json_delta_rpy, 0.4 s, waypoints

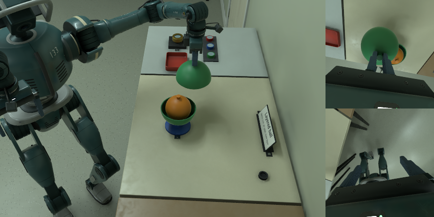R 314 -159 338, 0 0 -100, 0 -100 0, 110. L 389 496 271, 0 1 -100, 72 -70 -1, 17. Base. Camera 1092 -273 1039, -54 46 -70, 66 75 -2

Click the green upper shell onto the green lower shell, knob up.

{"right": {"position": {"x": -0.1, "y": -0.2, "z": 0.0}}, "left": {"position": {"x": 23.4, "y": -87.3, "z": 4.3}, "rotation": {"roll": -0.2, "pitch": -0.1, "yaw": 0.0}, "grip": 0.00}}
